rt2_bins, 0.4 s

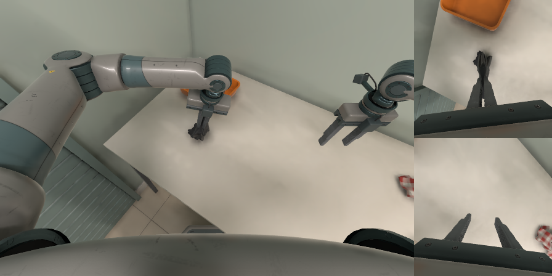R 447 -434 982, 0 0 -100, -1 -100 0, 70. L 537 19 958, 12 18 -98, -8 -98 -19, 7. Base. Head 0 58. Camera 124 -2 1522, 53 0 -85, 0 -100 0

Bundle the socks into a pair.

0 128 128 128 128 128 128 115 115 105 107 143 119 126 243 128 128 128 128 128
